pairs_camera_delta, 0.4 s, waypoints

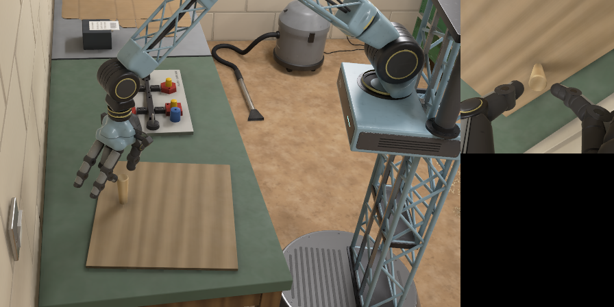R -290 43 1623, -8 79 61, -61 45 -66, 40, tips 0 -33 176, 30 125 157, 0 31 178, -30 124 157. Base. Camera 2031, 9 -79 -61

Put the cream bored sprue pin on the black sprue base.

position x=-3 y=+20 z=+14 rotation rx=+0.1 ry=-0.4 rz=-0.3 grip=+1 thumb thumb_x=+0 thumb_y=+0 thumb_z=+0 index index_x=+0 index_y=+0 index_z=+0 middle middle_x=+0 middle_y=+0 middle_z=+0 ring ring_x=+0 ring_y=+0 ring_z=+0 | base forward=+0 left=+0 turn_left=+0.0
